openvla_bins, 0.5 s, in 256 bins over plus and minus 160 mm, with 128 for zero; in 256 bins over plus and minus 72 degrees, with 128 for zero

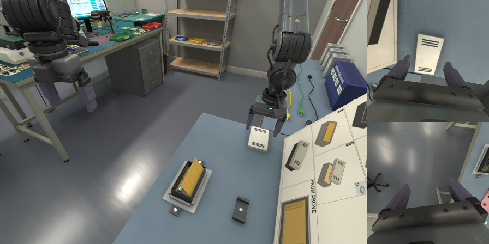R -286 -49 480, -1 78 62, 98 12 -14, 94. L 285 26 674, -1 78 63, -92 -25 30, 84. Base. Camera 493, 1 -78 -62

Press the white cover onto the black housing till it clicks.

128 128 128 128 128 128 255 128 136 134 127 128 128 229 128 128 128
